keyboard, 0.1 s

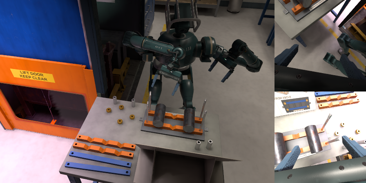R 136 779 880, -38 83 -42, -92 -27 28, 110. L 486 820 1056, -48 85 -22, -42 0 91, 110. Base. Camera 1725, 0 67 74, 100 1 0

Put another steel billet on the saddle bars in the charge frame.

R> a3 r4 w26 i1 e6 l4
